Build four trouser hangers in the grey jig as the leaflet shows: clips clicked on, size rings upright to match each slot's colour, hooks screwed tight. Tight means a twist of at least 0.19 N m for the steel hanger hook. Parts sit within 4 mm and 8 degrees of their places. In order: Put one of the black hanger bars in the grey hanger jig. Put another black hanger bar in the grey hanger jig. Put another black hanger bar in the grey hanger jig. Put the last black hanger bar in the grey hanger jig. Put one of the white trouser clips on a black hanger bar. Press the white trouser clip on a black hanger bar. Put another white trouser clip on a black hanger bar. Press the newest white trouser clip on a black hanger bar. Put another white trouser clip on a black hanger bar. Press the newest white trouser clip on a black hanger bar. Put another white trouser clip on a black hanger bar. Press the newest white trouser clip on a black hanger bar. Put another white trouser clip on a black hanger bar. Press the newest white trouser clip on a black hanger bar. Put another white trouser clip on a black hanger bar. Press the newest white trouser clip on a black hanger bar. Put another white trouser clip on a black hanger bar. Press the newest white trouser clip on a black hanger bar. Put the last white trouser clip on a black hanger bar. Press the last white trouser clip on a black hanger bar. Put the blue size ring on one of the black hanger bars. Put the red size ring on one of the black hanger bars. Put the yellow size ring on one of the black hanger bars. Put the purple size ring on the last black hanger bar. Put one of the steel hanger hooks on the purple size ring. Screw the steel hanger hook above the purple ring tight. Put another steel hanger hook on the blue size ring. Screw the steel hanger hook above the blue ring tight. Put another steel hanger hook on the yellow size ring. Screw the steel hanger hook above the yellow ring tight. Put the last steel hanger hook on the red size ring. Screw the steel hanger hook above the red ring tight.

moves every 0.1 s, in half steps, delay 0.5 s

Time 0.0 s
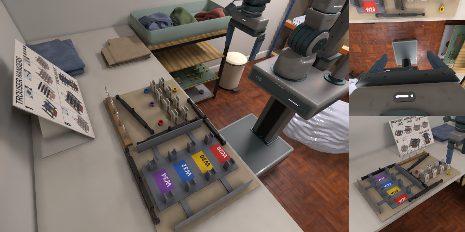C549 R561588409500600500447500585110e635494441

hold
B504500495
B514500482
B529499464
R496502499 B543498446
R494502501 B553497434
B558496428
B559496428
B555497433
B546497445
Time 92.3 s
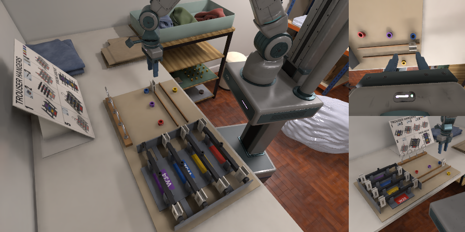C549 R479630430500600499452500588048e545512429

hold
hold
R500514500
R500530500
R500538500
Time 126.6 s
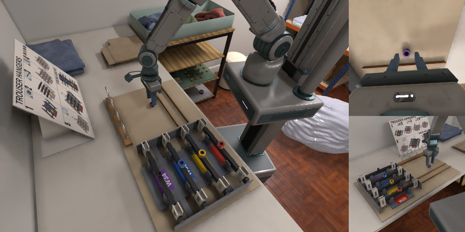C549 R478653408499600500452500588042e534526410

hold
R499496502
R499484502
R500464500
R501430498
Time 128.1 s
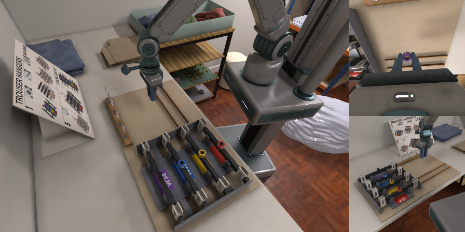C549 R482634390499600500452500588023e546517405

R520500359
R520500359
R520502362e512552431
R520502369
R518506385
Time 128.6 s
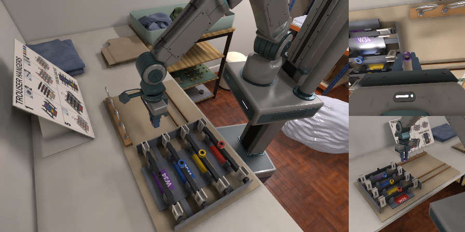C549 R487633359500600500452500588023e550522389

R509514426
R503524467
R500518493
hold
hold
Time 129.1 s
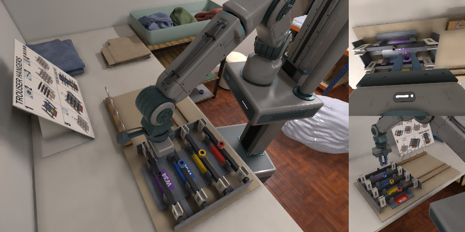C549 R493634321500600500452500588023e554533372

hold
hold
R499504502
R499508502
R497512500
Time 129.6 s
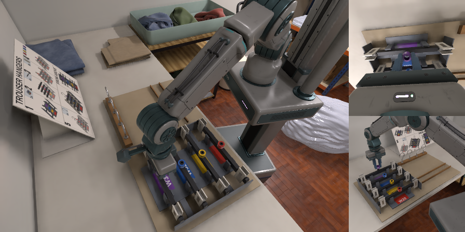C549 R494637314500600499452500588023e553540367

R500512500
R500512500
R500500500
hold
hold
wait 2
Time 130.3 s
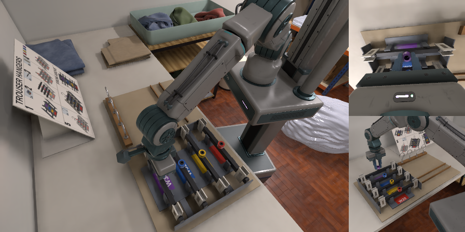C549 R494638314500600499452501588023e553541367

hold
hold
hold
R500502500
R500506500
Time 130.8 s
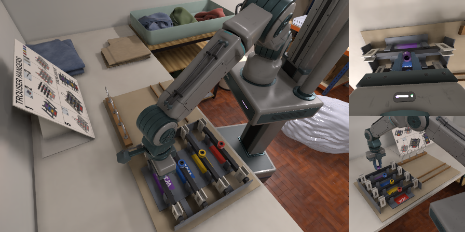C549 R494638314500600499452500588023e553541367

R500510500
R500512500
R500512500
R502512501
R500512500
R500508500
hold
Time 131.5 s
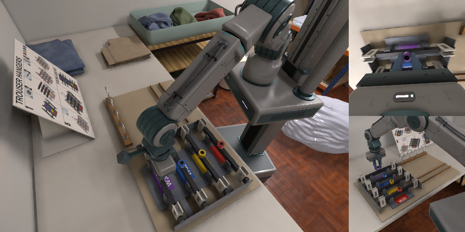C549 R494639314500600499452500588023e552541367

hold
R500500503500500500513
hold
hold
R500500500
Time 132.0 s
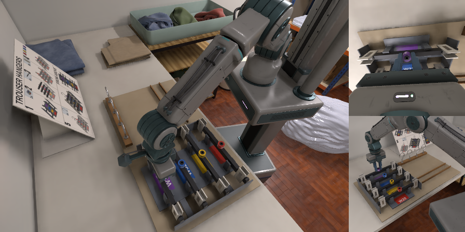C549 R494642314500600499452500588023e552543366

hold
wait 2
R500486500
R500468500
R496436505500498500500
R491412511500492500490
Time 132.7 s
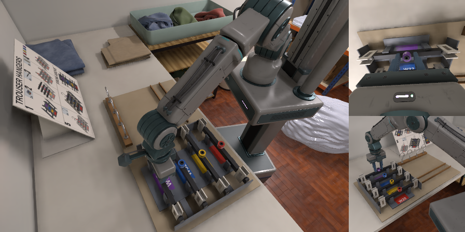C549 R494642314500600499452500588036e552542366

R464422543500462500500
R438456578500422500500
R417488605501396498500
R413498610500388500500
R413500610500388500500
R415500608500388500500
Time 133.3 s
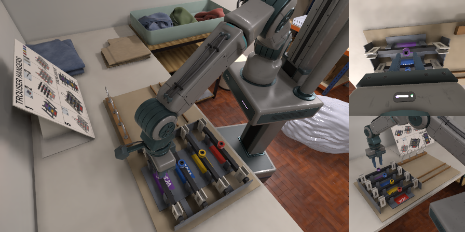C549 R493631315500600500450500587026e553537369

R418508604500392500500
R425516594500400500500e449520559
R446524570500428500500e462522539
R468528541500460500500
R488520516500484500500
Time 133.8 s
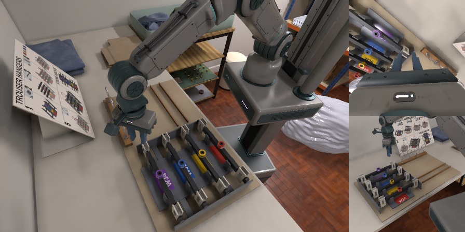C549 R476626335500600500405500532026e540533386

hold
hold
hold
R500512500
R500528500500500503500
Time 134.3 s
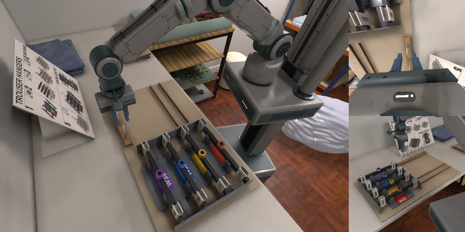C549 R458629357500600500411500455026e529538399

R501554498
R501570498
R500576500
R499568502
R500550500
R500532500
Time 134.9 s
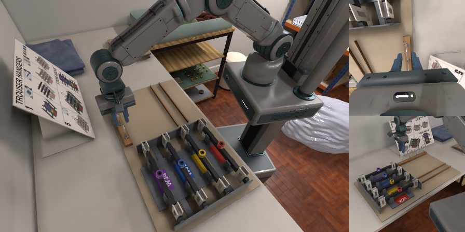C549 R457634358500600500412500452026e528539398

R500512500
hold
R500500500
R500500500500500500474
hold
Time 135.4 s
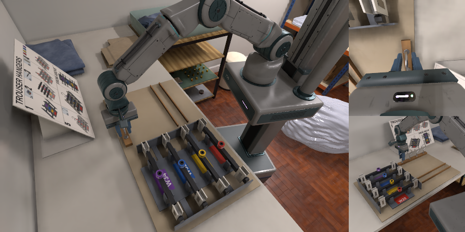C549 R457650358499600500412499452026e524547396

hold
hold
hold
hold
R500486500
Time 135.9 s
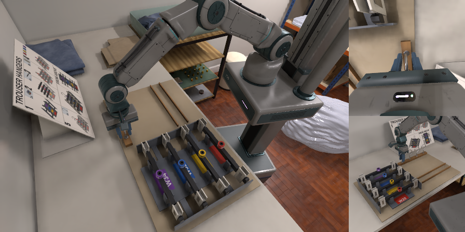C549 R457652358499600500412499452011e523548396

R500468500
R500436500
R502412497
R516398482
R533404460
R555436431
R572474409
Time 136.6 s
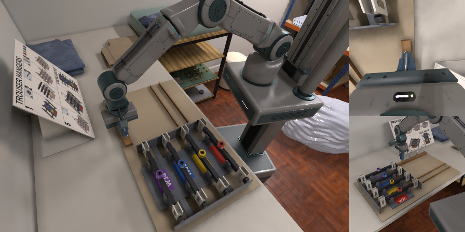C549 R457648358499600500412499452004e524546397

R581498398
R583500395
R583498395
R582500396
R576502404e537510445
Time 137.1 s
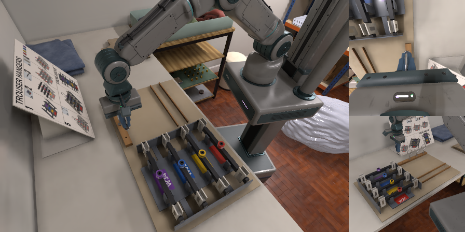C549 R465627349499600500412499452004e532535396

R565504419e532512452
R542514449
R517522478
R501520498
hold
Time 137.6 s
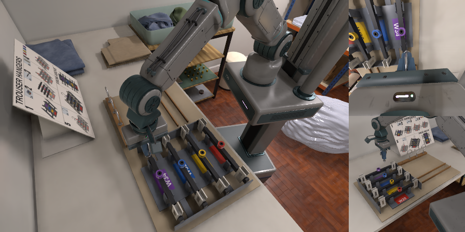C549 R486627323499600500412499452004e541534383

hold
hold
R500500500
hold
hold
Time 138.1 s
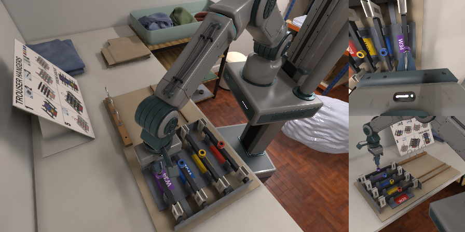C549 R494631314499600500412499452004e546537376

R500502500
R500506500
R500510500
R500512500
R499512502
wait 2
R500502500
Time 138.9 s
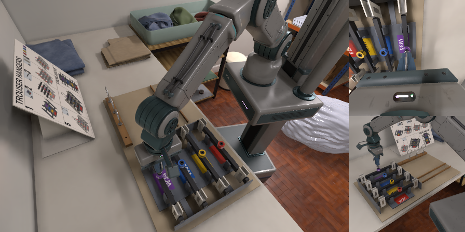C549 R494631314499600500412499452004e545537376

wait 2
R500502500500550500500
R500502500500600500500
R500502500500628500500
R500502500500630500500
R500502500500630500500
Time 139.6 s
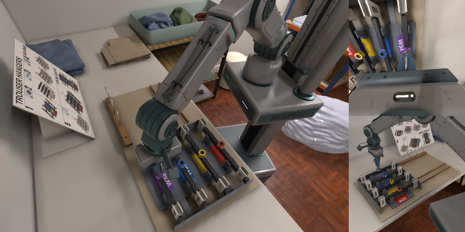C549 R494633314499600500412499452004e545538376

R500502500500630500500
R500502500500630500500
R500502500500630500500e530508470
R500504500500630500500
R500504500502630501500
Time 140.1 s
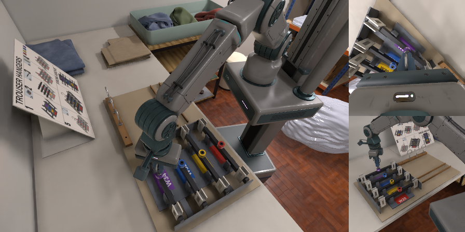C549 R494634314500600500407500536004e549538372

R500504500502630501500
R500504500502630501500
R500504500502630501500
R500504500502614501540
R499504502502530501540
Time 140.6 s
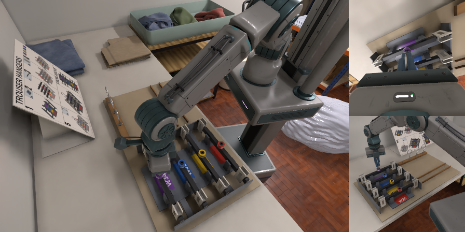C549 R494634314500600500493500600004e555540366

R500500500500438500535
R499498502500382500500
R500498500500370500500
R500500500500370500500e483490519
R500498500498372499500
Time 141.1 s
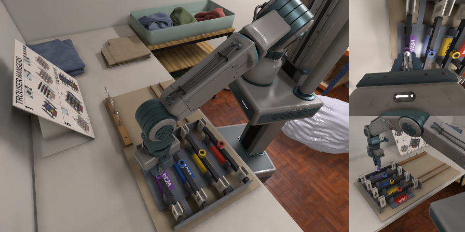C549 R494634314500600500579500562024e561543361

R502500501498370499500
R499500502500370500500
R499500502500370500500
R500498500500372500500
R500498500500372500500
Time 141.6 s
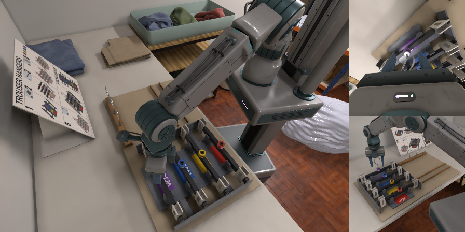C549 R494634314500600500508500600059e556540365

R500500500500370500460
R500500500500370500460
R500500500500386500460e482500517
R500500500500470500481
R500500500500564500500
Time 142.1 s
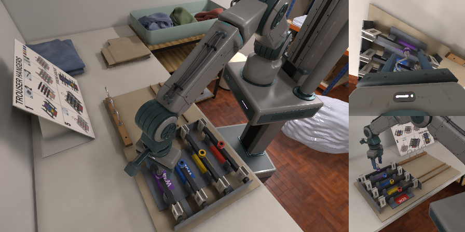C549 R494634314500600500408500540059e550538371

R500500500500618500500
R500500500500630500500
R500500500500630500500
R500500500500630500500
R502500501500630500500
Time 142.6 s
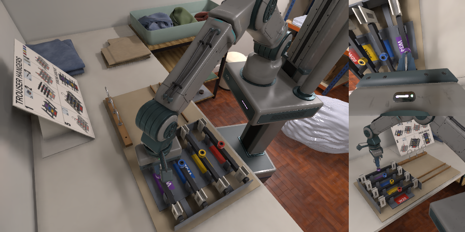C549 R494634314500600500404500472004e546538375

R502500501500630500500e529506472
R502502501500630500500
R500502500502630501500
R500502500502630501500
R499502502500630500500
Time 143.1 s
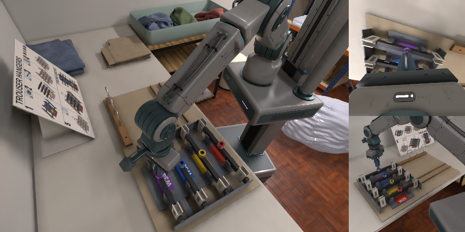C549 R494634314500600500432500573004e551539370

R499502502502630501500
R499502502502612501540
R500502500500530500540
R500502500500438500540
R499498502500382500525
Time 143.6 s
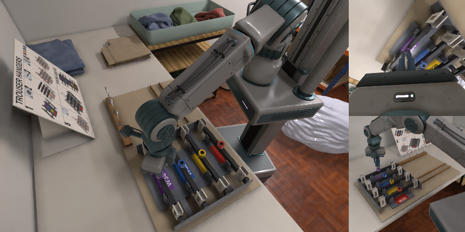C549 R494634314500600500537500593004e558541363

R500498500500370500500e483490519
R500500500500370500500
R500500500500370500500
R499498502500370500500
R499498502500370500500
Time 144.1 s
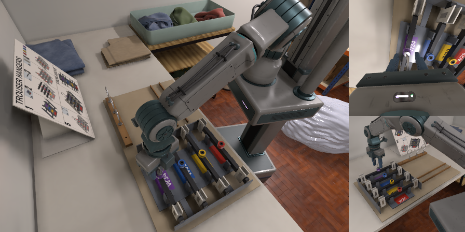C549 R494635314500600500560500580049e560542362

R500500500500370500500
R500500500498372499500
R500500500498372499500
R500498500500370500460e480498520
R500498500500370500460
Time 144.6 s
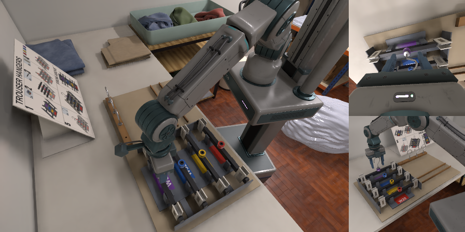C549 R494634314500600500453500588059e554539367

R502500501500388500460
R499500502500470500500
R500502500500562500500
R501502498500618500500
R501502498500630500500
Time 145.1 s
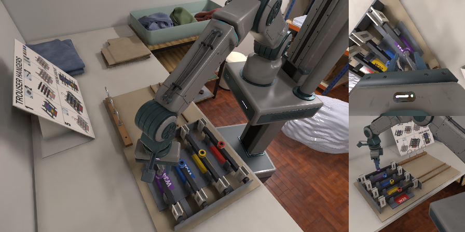C549 R494634314500600500400500496026e548538373

R500502500502632501500
R500502500500630500500
R500502500500630500500
R500502500502630501500e530508470
R500502500500630500500
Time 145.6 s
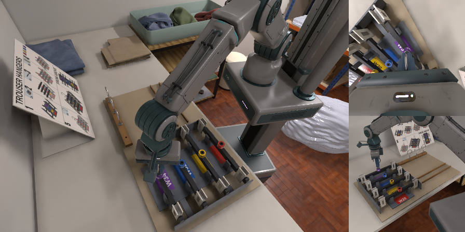C549 R494634314500600500400500503004e547538373

R499502502500630500500
R499502502500630500500
R499502502500630500500
R500502500500630500500
R500502500500622500500
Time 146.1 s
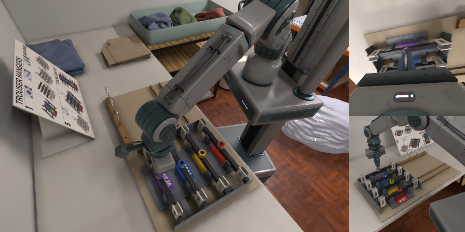C549 R494634314500600500460500592004e554539367

R500502500500580500500e517514481
R500502500500534500500
hold
hold
R500502500500450500540
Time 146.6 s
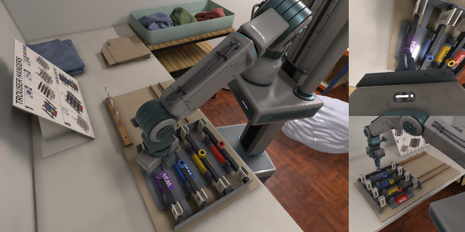C549 R494635314500600500573500568004e560542362

R500502500500400500540
R499500502500370500540
R499498502500370500515
R500498500500370500500
R500500500500370500500
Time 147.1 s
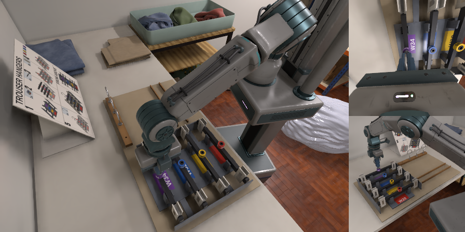C549 R494635314500600500587500549004e562543359

R500498500500370500500
R500500500501370498500
R500500500501372498500e477496520
R499500502500372500500
R502498501498370499500
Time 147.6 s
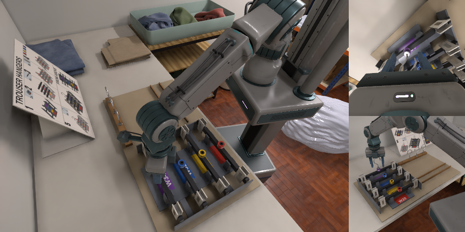C549 R494635314500600500508500600059e557540364

R500498500500370500460
R498500499500370500460
R500500500500388500460
R499500502500470500477
R499500502500564500500
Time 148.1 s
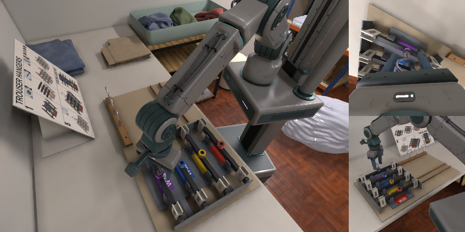C549 R494635314500600500414499550059e551538370

R500500500500618500500e528502473
R500500500500630500500
R500500500500630500500
R500500500500630500500
R500500500500630500500
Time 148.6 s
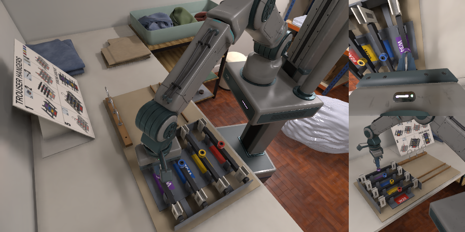C549 R494635314500600500404500472004e545538375

R500500500500630500500
R500500500500630500500
R500500500502630501500
R500500500502630501500e529512472
R500502500500628500500
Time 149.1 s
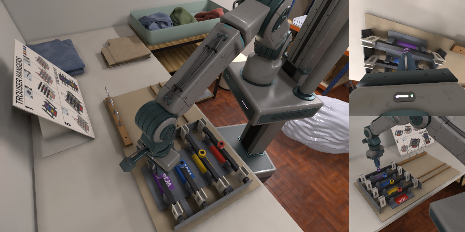C549 R494635314500600500432500574004e551539369

R500502500500628500500
R499502502500614500540
R500500500502532501540
R500500500499438502540
R499500502499382502522
